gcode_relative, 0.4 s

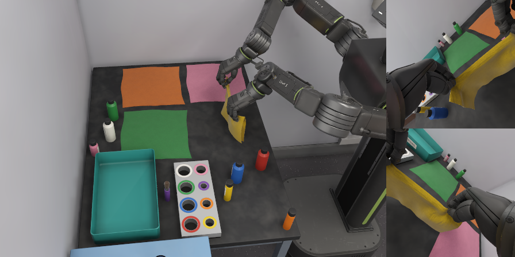R 529 -176 155, -1 0 -100, 100 0 -1, 0, tips 12 46 99, 20 49 106, 3 50 105, -11 42 102, -23 43 92. L 528 -17 155, 0 0 -100, -100 0 0, 0, tips 17 -43 100, 18 -52 106, 4 -38 104, -10 -39 103, -23 -40 92. Base. Camera 806 916 1107, -10 -68 -73, -99 11 3

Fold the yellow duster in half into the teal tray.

T1 G91 G1 X0.3 Y6.7 Z22.7
T2 G91 G1 X1.5 Y6.2 Z22.4
